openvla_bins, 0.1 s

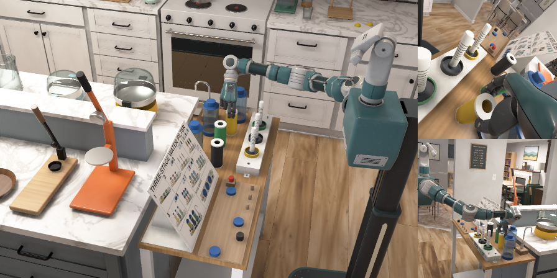R 105 -123 2162, -2 80 60, -10 60 -80, 46, tips 15 13 124, 24 75 126, 7 75 126, -10 40 60, -21 40 54. Base. Camera 2185, 2 -80 -60

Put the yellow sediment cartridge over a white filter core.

130 122 118 128 129 128 84 128 128 128 128 128 128 128 128 128 128 128 128 128 128 128 128 128 128
